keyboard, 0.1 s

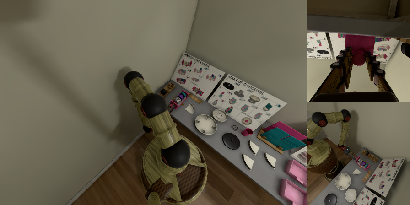R 154 880 538, 70 5 71, -71 12 70, 28. Base. Camera 931, 0 83 55, 100 0 0

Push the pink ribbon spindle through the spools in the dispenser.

> d2 w2 x6
